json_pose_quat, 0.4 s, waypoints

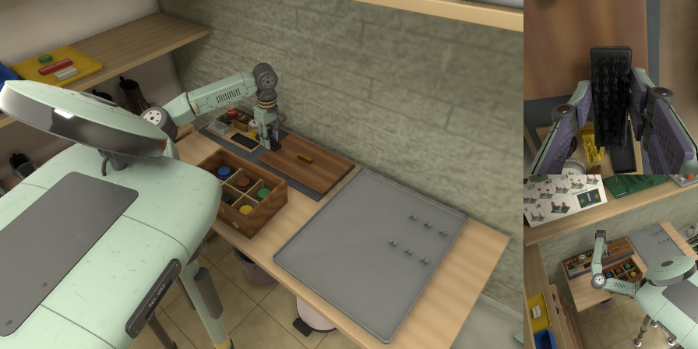R 733 -30 91, -1 0 -100, -89 45 0, 35. Base. Camera -162 -470 864, 64 35 -69, 41 -91 -8
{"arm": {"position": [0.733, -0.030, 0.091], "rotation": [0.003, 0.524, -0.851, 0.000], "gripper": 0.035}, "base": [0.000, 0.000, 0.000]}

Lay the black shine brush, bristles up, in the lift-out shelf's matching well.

{"arm": {"position": [0.766, 0.065, 0.089], "rotation": [-0.001, 0.578, -0.816, -0.002], "gripper": 0.025}}
